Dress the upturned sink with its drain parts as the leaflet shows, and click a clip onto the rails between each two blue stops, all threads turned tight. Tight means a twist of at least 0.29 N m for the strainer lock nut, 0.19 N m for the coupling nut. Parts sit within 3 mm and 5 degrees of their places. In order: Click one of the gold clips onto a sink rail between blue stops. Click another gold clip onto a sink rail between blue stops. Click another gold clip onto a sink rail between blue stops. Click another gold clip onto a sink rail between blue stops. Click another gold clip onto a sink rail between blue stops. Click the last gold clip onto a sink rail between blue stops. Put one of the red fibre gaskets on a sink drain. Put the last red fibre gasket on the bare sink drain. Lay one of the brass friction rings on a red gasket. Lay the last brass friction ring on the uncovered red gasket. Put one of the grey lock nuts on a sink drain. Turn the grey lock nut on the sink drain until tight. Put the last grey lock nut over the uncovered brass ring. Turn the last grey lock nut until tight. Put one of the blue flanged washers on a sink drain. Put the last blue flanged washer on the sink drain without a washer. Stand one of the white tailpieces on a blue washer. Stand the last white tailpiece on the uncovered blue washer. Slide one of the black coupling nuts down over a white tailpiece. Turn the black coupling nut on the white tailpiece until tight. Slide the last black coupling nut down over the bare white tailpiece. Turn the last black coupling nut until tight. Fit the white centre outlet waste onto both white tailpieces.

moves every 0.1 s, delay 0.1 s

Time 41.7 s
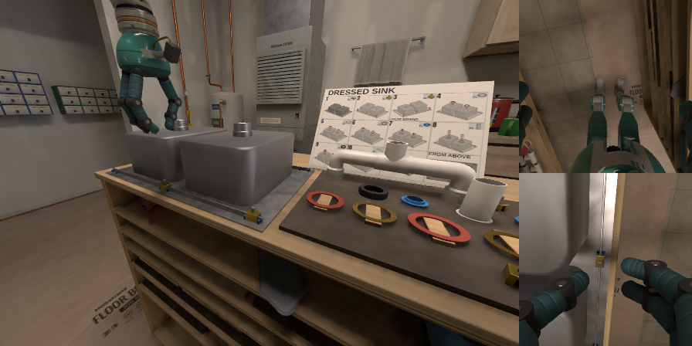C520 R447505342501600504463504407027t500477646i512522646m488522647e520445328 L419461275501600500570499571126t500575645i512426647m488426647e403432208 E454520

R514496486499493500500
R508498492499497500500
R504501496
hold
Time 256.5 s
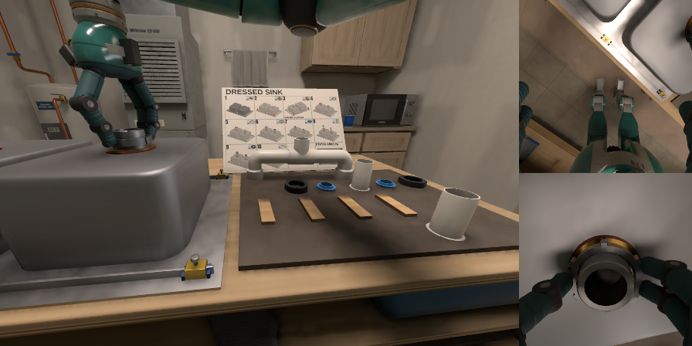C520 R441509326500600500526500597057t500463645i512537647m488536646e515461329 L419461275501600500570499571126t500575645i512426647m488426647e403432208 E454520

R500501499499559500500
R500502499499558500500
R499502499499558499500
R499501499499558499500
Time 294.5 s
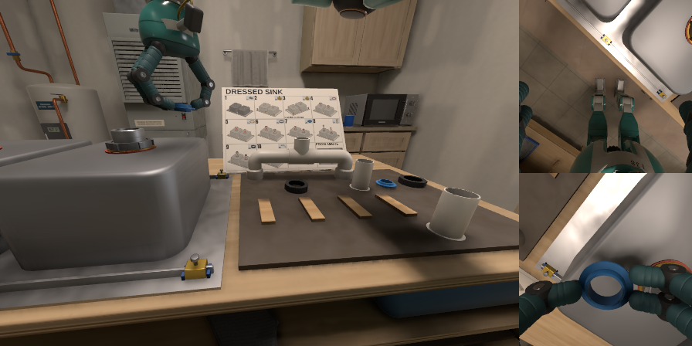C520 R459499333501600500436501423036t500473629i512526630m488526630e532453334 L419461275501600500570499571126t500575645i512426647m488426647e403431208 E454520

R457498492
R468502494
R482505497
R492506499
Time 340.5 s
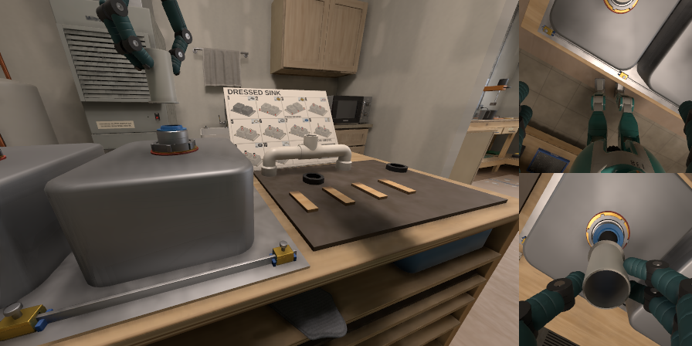C520 R458483326500600500448501415031t500475646i512523647m488523647e530443331 L419460275501600500570499571126t500575645i512426647m488426647e403431208 E454520

hold
hold
hold
R502503499
R503506498
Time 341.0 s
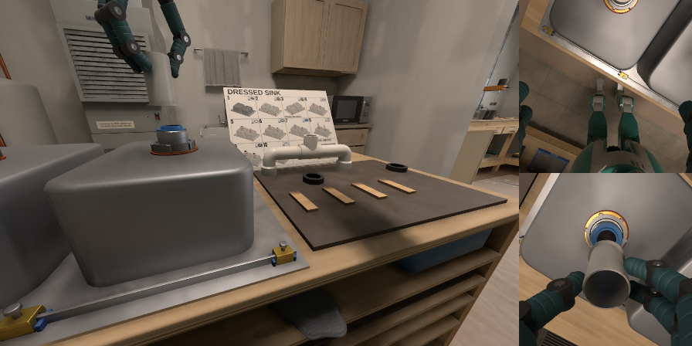C520 R458483326500600500448500415031t500475646i512523647m488523647e530444331 L419460275501600500570499571126t500575645i512426647m488426647e403431208 E454520

R505510496
R507513495
R506514496
R504512498
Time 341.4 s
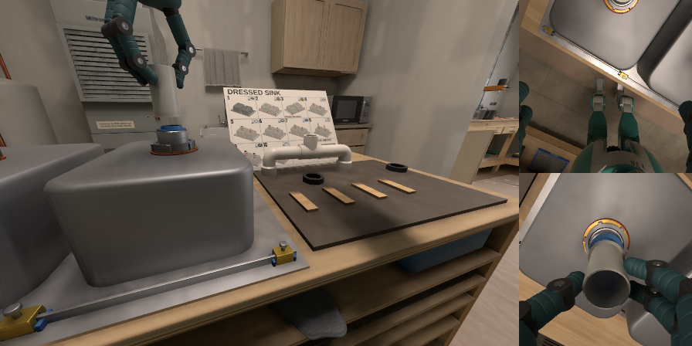C520 R460488324500600501448500415031t500475646i512523647m488523647e532445332 L419461275501600500570499571126t500575645i512426647m488426647e403431208 E454520

R502509499499500500500
R500507500
R500504500
R500502499t500505498i500497499m500497499
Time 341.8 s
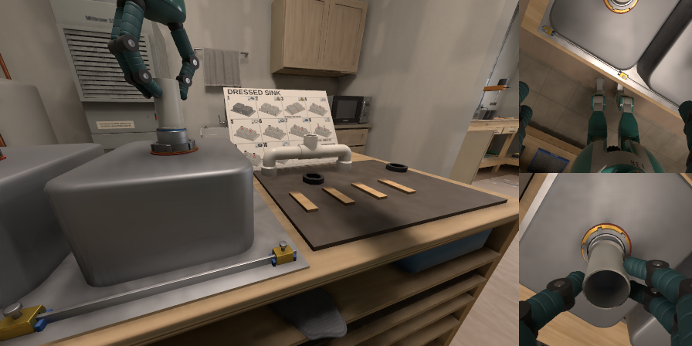C520 R461492324500600500448500415031t500475646i512523647m488523647e534447333 L419461275501600500570499571126t500575645i512426647m488426647e403431208 E454520

Rt500502500i500499500m500499500
R500501500t500499500i500501500m500501500
Rt500498500i500502500m500502500
Rt500496500i500503500m500503500
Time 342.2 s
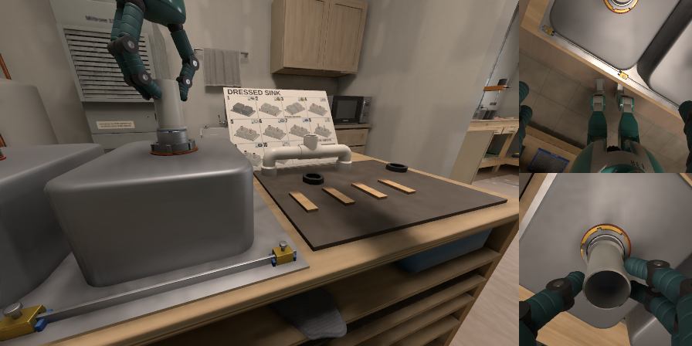C520 R461492323500600500448500415033t500474646i512524647m488524647e534448333 L419460275501600500570499571126t500575645i512426647m488426647e403431208 E454520

Rt500495500i500504500m500504500
Rt500495500i500506500m500506500
hold
Ri500503500
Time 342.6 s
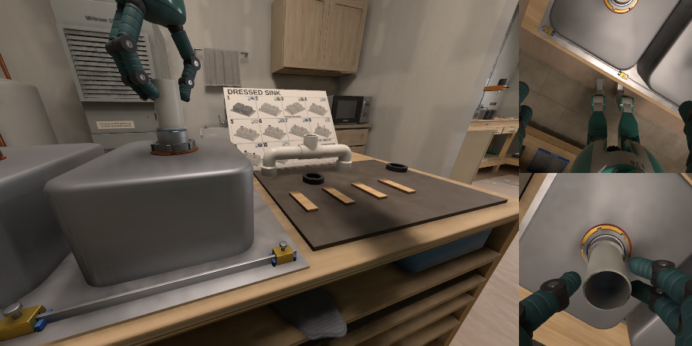C520 R461493324500600500448500415043t500469646i512529647m488529647e534448333 L419461275501600500570499571126t500575645i512426647m488426647e403431208 E454520

hold
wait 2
R500497500
R500492500
R500486500
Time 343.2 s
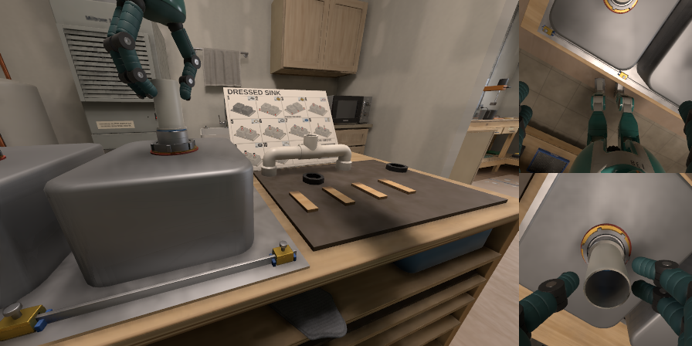C520 R461491324500600500448500415046t500468646i512531647m488531647e534447333 L419460275501600500570499571126t500575645i512426647m488426647e403431208 E454520

R502483501
R509481505500496500500
R517482509501490500500t500496500i500504500m500504500
R526490513501482500500t500490500i500510500m500509500
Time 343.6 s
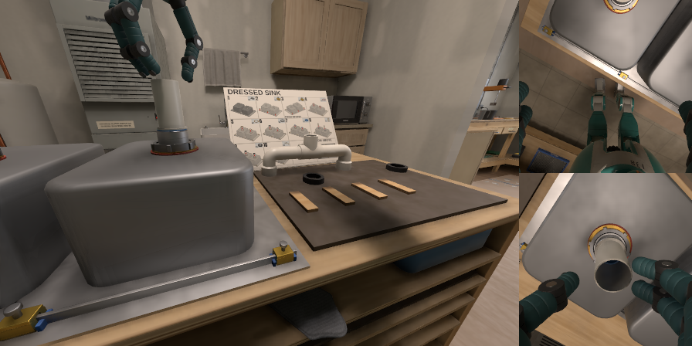C520 R464484325500600500452500412046t500468646i512531647m488531647e535445332 L419461275501600500570499571126t500575645i512426647m488426647e403431208 E454520

R534500517500474500500t500491500i500509500m500509500
R539509520500465500500
R541516521500458500500e544507501
R540520520501455500500
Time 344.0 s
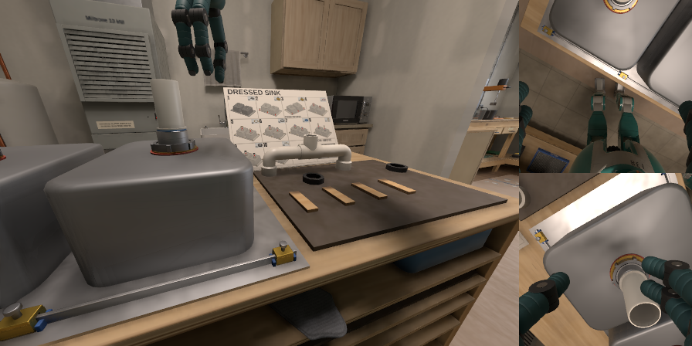C520 R479485332500600500495500400063t500459646i512540647m488540647e549446334 L419461275501600500570499571126t500575645i512426647m488426647e403432208 E454520

R538521519501454500500
R535523518500453499500
R534522518500453499500
R534523517501453500500
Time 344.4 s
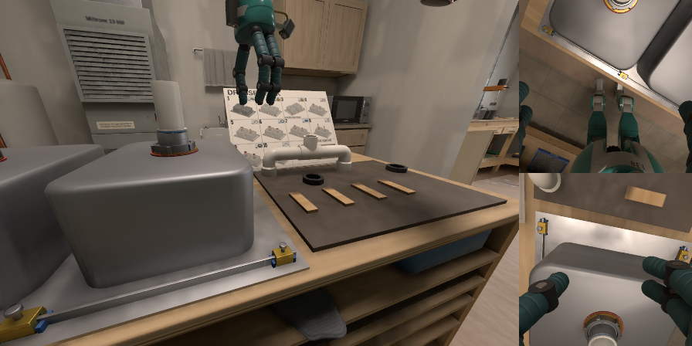C520 R496495341500600500560500420064t500459646i512540647m488540647e567450332 L419461275501600500570499571126t500575645i512426647m488426647e403432208 E454520

R534524517501453500500
R535526518501453500500
R537529519500454500500
R538532520500456500500
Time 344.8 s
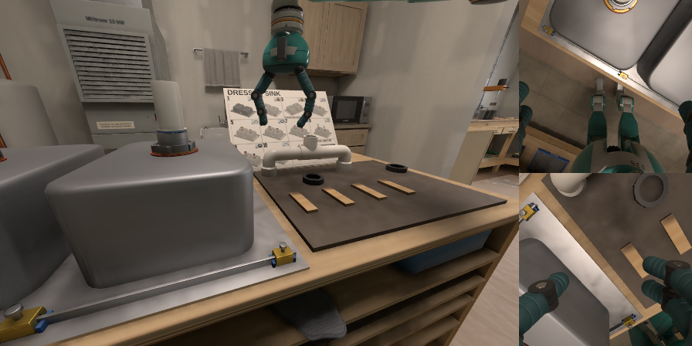C520 R512506348500600500598500478064t500459646i512540647m488540647e581452328 L419461275501600500570499571126t500575645i512426647m488426647e403432208 E454520

R539535520500460500500
R536537518501467500500
R531538516501474500500
R523534512500483500500
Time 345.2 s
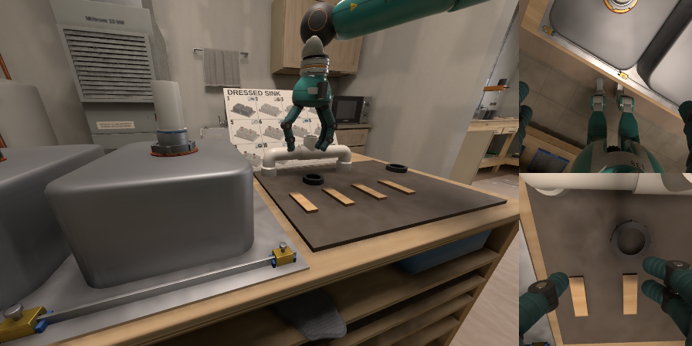C520 R528522357500600500594500533064t500459646i512540647m488540647e592450322 L419461275501600500570499571126t500575645i512426647m488426647e403432208 E454520

R515528508500491500500
R508520504
R503513501
R500505500
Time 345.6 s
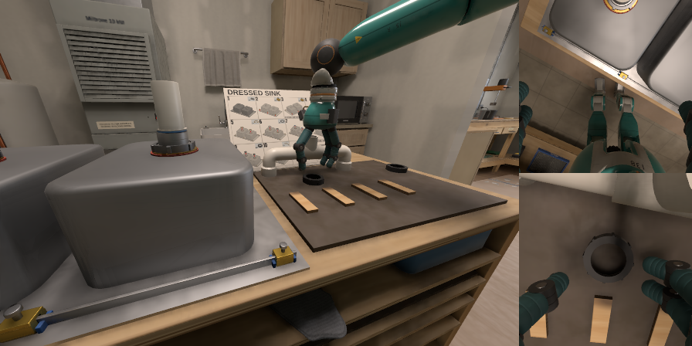C520 R534533359500600499590500544064t500459646i512540647m488540647e594452321 L419461275501600500570499571126t500575645i512426647m488426647e403432208 E454520

hold
hold
R500502501500499500500
R499506502
R499511502
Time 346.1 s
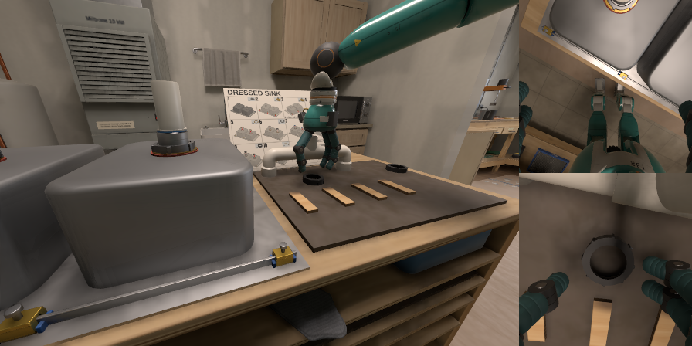C520 R534534360500600500589500545064t500459646i512540647m488540647e593452321 L419461275501600500570499571126t500575645i512426647m488426647e403432208 E454520

R500514502
R500514502
R500513501
R500509500e497501502
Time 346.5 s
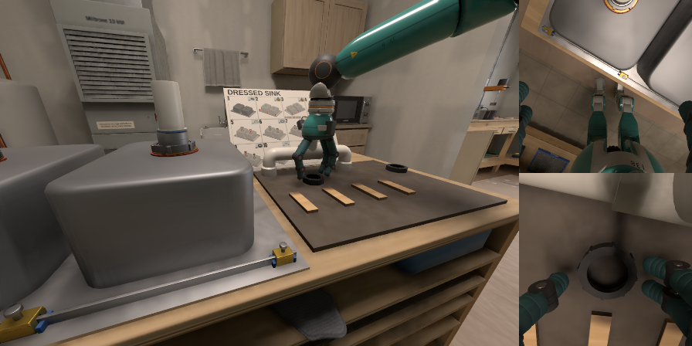C520 R534540361500600500589500545064t500459646i512540647m488540647e592455323 L419461275501600500570499571126t500575645i512426647m488426647e403432208 E454520

R500505500e498499501
R499501500e499498500
hold
hold
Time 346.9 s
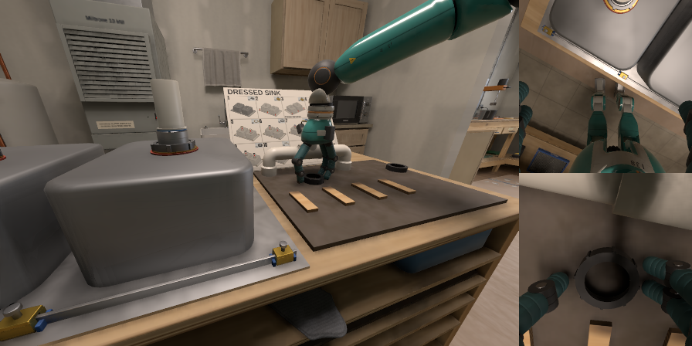C520 R534542361500600500589500545064t500459646i512540647m488540647e591454323 L419460275501600500570499571126t500575645i512426647m488426647e403431208 E454520

Rt500504500i500496500m500496500
Rt500505500i500495500m500495500
Rt500505500
Rt500505500i500495500m500495500
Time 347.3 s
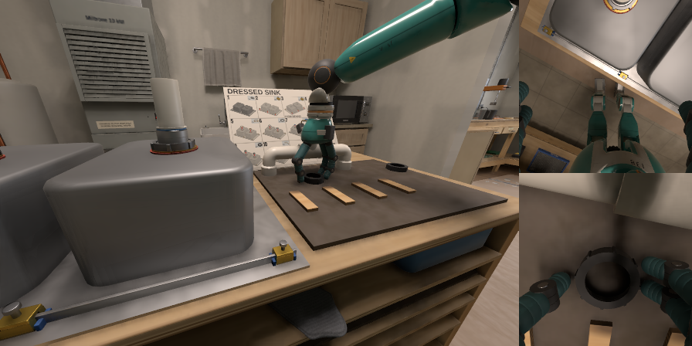C520 R534542361500600500589500545060t500461646i512538647m488538647e591454323 L419460275501600500570499571126t500575645i512426647m488426647e403431208 E454520

Rt500505500i500495500m500495500
Rt500505500i500495500m500495500
Rt500501500i500495500m500499500
Rt500501500i500499500m500499500
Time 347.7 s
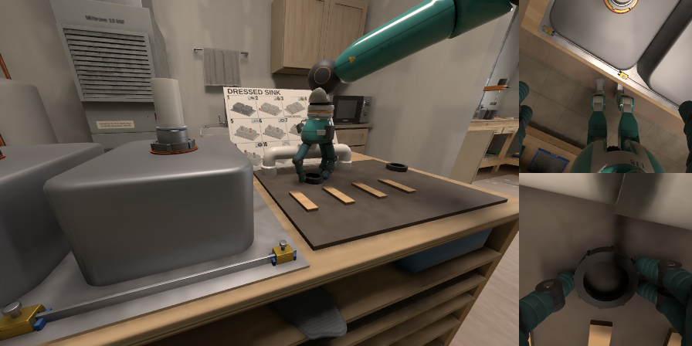C520 R534542361500600500589500545051t500466646i512533647m488535647e591454323 L419460275501600500570499571126t500575645i512426647m488426647e403431208 E454520

Rt500505499i500497499m500496499
Rt500509498i500495499m500494499
Rt500511498i500493499m500493499
Rm500493499
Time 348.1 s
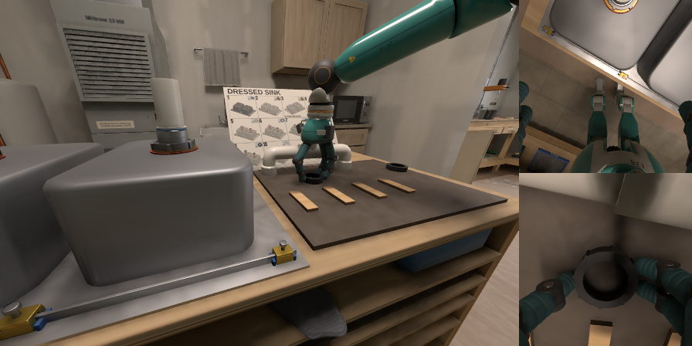C520 R534542361500600500589500545050t500466646i512532647m488534647e591454323 L419460275501600500570499571126t500575645i512426647m488426647e403431208 E454520

Ri500493499m500492499
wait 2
R500498500
R500496500
R499491499
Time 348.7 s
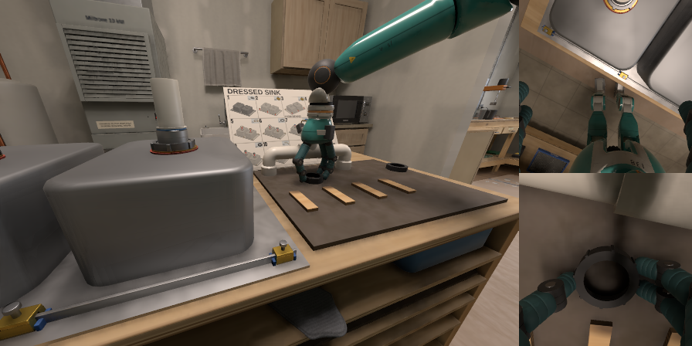C520 R534541361500600500589500545049t500467645i512532647m488534647e591454323 L419460275501600500570499571126t500575645i512426647m488426647e403431208 E454520

R497486498500499500500
R491479495500496500500
R483472491500492500500
R474465487500484500500
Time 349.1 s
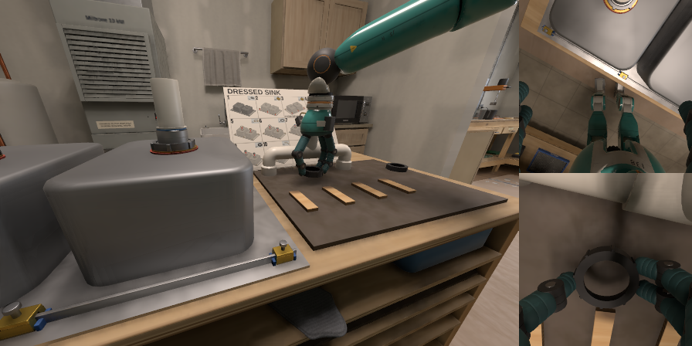C520 R532535360500600500588500547049t500467645i512532647m488534647e592452322 L419460275501600500570499571126t500575645i512426647m488426647e403431208 E454520

R468461483500477500500
R464459480500469500500
R461458479500463500500
R460460479500458500500
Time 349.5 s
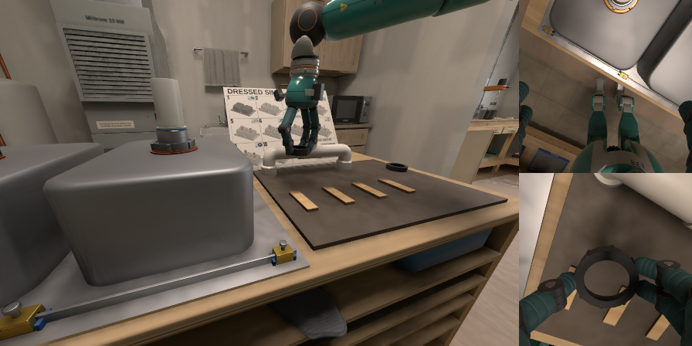C520 R518518353500600500567500574048t500467645i512532647m488534647e587452325 L419460275501600500570499571126t500575645i512426647m488426647e403431208 E454520

R461463479500456500500
R461466480501454500500e465499513
R462468480501453500500
R462469480500454500500
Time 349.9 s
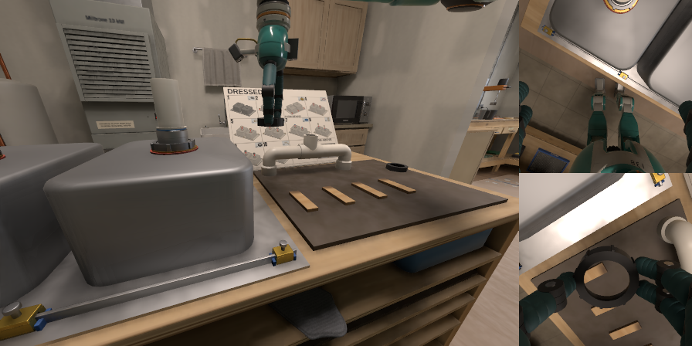C520 R501502343500600500507500600048t500467645i512532647m488534647e574453331 L419460275501600500570499571126t500575645i512426647m488426647e403431208 E454520

R461471479500454500500
R459471479500454500500e454491504
R457472477500455500500e453482499
R458476477500461500500e455479495
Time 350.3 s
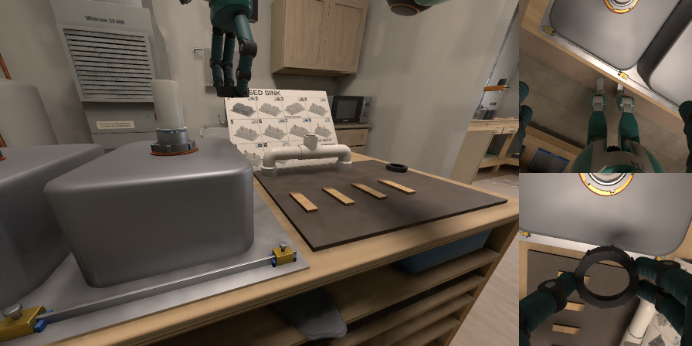C520 R483489334500600500440500580048t500467645i512532647m488534647e555451335 L419461275501600500570499571126t500575645i512426647m488426647e403432208 E454520

R460484478500467500500e458486494
R467491483500476500500
R475498487500484500500
R485503493500492501500
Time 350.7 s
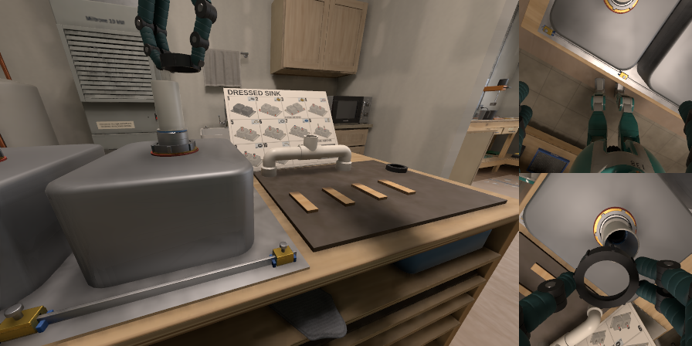C520 R466481325501600500409501541048t500467645i512532647m488534647e536445332 L419461275501600500570499571126t500575645i512426647m488426647e403432208 E454520

R494505497
R499504499
hold
hold
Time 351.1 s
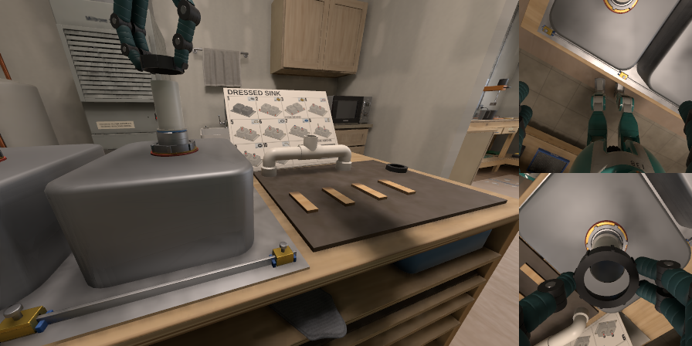C520 R462482323500600500406500534048t500467645i512532647m488534647e532446332 L419461275501600500570499571126t500575645i512426647m488426647e403432208 E454520

hold
R500501500
R500503500
R500506500
R499508500
